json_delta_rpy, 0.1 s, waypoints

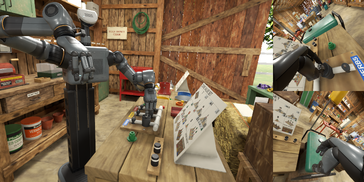R 609 -246 336, 1 0 -100, 99 17 1, 39, tips 17 18 123, 26 75 124, 6 74 124, -13 40 67. L 525 155 95, 1 0 -100, -84 54 -1, 6, tips 17 -30 123, 25 -59 125, 6 -45 63, -14 -43 57. Base. Camera 1122 -435 431, -74 62 -25, 63 77 4

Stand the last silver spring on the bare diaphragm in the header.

{"right": {"position": {"x": -1.0, "y": 0.0, "z": -0.4}, "thumb": {"thumb_x": 0.1, "thumb_y": 0.1, "thumb_z": 0.0}, "index": {"index_x": 0.3, "index_y": -0.3, "index_z": 0.0}, "middle": {"middle_x": 0.0, "middle_y": 0.1, "middle_z": 0.0}, "ring": {"ring_x": -0.1, "ring_y": -0.6, "ring_z": -0.5}}, "left": {"position": {"x": 0.2, "y": 0.1, "z": -5.9}, "rotation": {"roll": 0.2, "pitch": 0.8, "yaw": -0.1}, "grip": 0.00, "thumb": {"thumb_x": 2.0, "thumb_y": -11.1, "thumb_z": -3.1}, "index": {"index_x": -1.0, "index_y": 11.1, "index_z": -3.9}, "middle": {"middle_x": 0.0, "middle_y": 0.9, "middle_z": -0.1}, "ring": {"ring_x": 0.2, "ring_y": 0.9, "ring_z": -0.1}}, "base": {"forward": 0.5, "left": 0.1, "turn_left": 0.0}}
